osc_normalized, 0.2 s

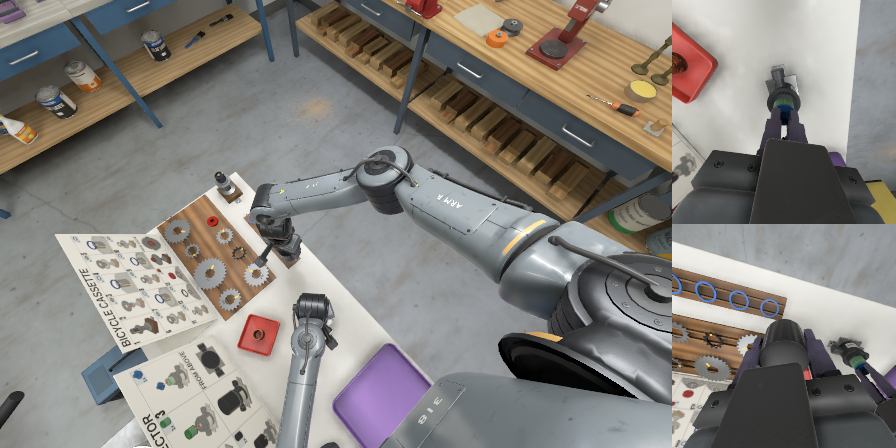R 515 -118 955, 0 0 -100, -90 -44 0, 56. L 303 -56 902, 0 0 -100, -38 -92 0, 12. Base. Camera 204 -40 1807, 30 -27 -92, -68 -74 0

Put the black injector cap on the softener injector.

[0.000, 0.000, 0.000, 0.000, 0.000, 0.000, 0.05, 0.000, 0.000, 0.000, 0.000, 0.000, 0.000, 0.35, 0.000, 0.000, 0.000]
